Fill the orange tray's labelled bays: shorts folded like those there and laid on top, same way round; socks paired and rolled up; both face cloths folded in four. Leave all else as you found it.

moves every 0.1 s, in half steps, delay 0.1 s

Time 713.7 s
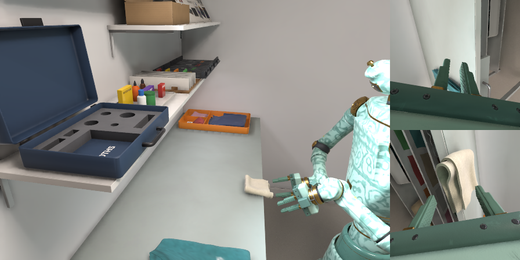C522 R601698538406527520474404506078e679667592 L585672471424559528548580463020e669665402

R482516504501500506500 L481486488518488480500
R490510502 L490492492512494487500
L497496496
hold
hold
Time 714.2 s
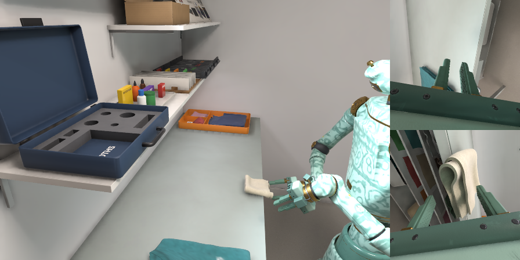C522 R598700539405524520477403505078e678667591 L582669469430564530559576475020e665664403

R486502503499500496503
R473502506498500492505e476486503
R467500507498500492500
R467500509498500492500
R467500507498500492500
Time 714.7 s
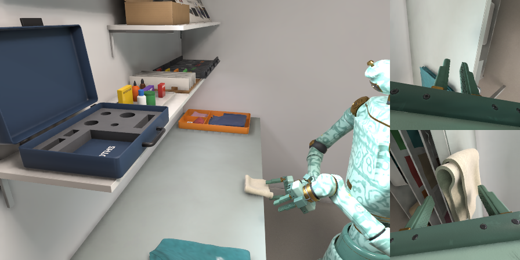C522 R592701540406529520472404506083e674664592 L582669468429564530559576475020e665664403

R467498507498500492503
R469498506498500492500
R471498506498500492500
R482498504
R494498501
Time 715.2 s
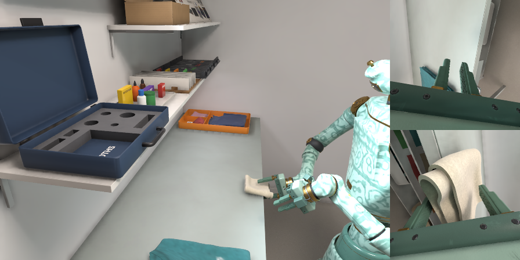C522 R585701542408535520466406507086e670662591 L582669469429564530559576475020e665664403

hold
hold
R504498499
R506496499500500498497
R508494498
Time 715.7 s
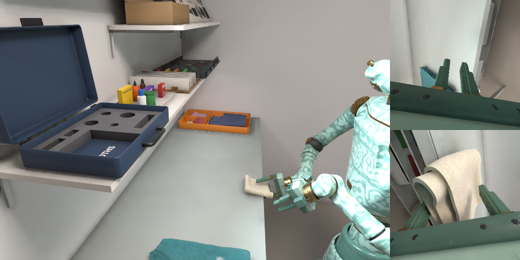C522 R584701542409536520465407507086e669662591 L582669469429564530559576475020e665664403

R508494498
R508494498
R508494498500500502495
R508494498
R508494498
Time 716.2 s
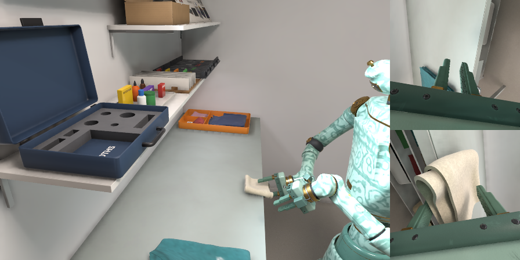C522 R586699542409536520465407508078e670662592 L582669469429564530559576475020e665664403

R506494499498500502500
R506496499
R504498499500500502500
R502498500502500502497
hold
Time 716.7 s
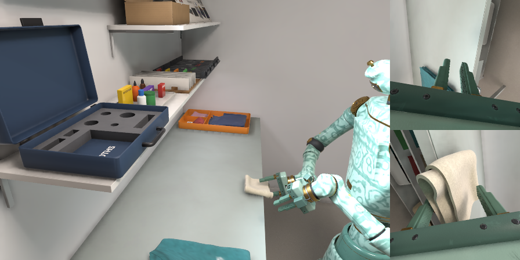C522 R587698541408535520466406508078e671662592 L582669469429564530559576475020e665664403

R500498500500500500500
hold
hold
hold
R504496501501500504494
R508494500502500508486
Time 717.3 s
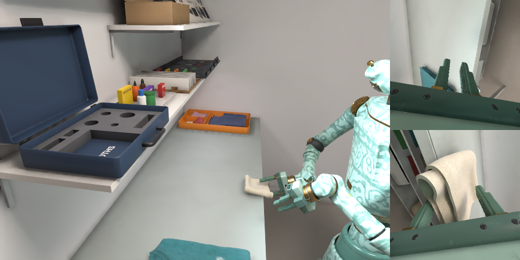C522 R587698541408535520466406508075e671662592 L582669469429564530559576475020e665664403

R510494498502500510500
R510496498502500512488e502502500
R510496498502500512500
R508496500502500512487
R506498501503500514500
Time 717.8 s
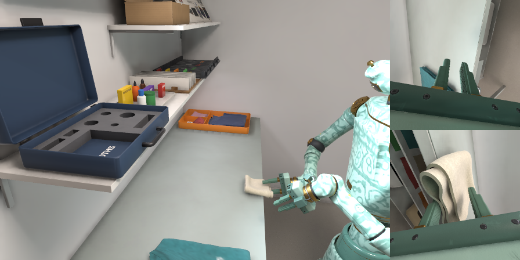C522 R590697541405525520476403505037e673664592 L582669469429564530559576475020e665664403

R504498499503500514500
hold
hold
R502498500
R502500500500500500494
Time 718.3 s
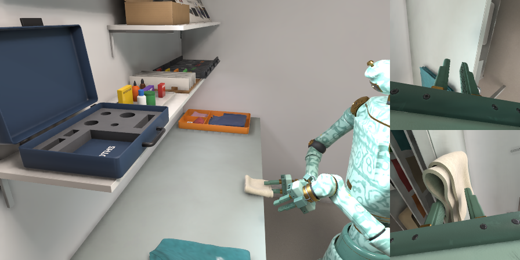C522 R590696541404518521483402504036e674664591 L582669469429564530559576475020e665664403

hold
hold
hold
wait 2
R498502500500500500497
R496504499
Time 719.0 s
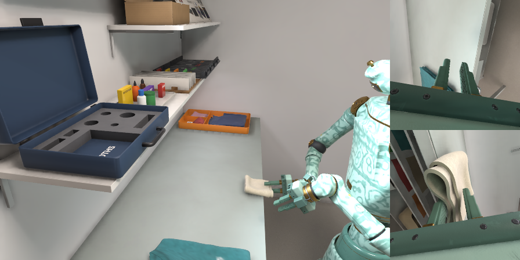C522 R590697541404518521483402504027e674664591 L582669469429564530559576475020e665664403

R496506499500500500490
R500506500500500500490
R502506500500500500491
R502508500500500500491
R502506500500500500494
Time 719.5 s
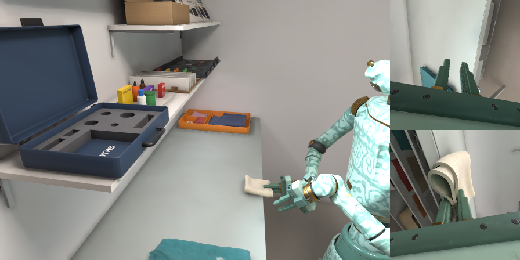C522 R590698541404517521483401504011e673665590 L582669469429564530559576475020e665664403

R502504500500500500495
R502504500500500498495
R502504502500500498495
R502504502500500498495
hold
hold
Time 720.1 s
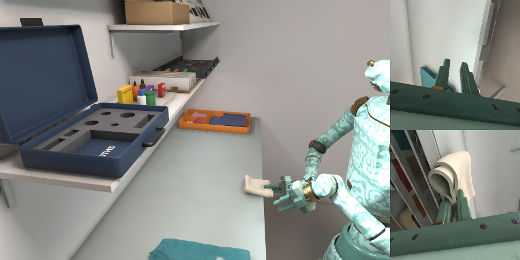C522 R590698541404517521483401504009e674665590 L582669468429564530559576475020e665664403

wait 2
R502488500498500492500
R500474500497500486500
R498464500497500486500
R496462503497500486500
R493464504497500486500e486486513
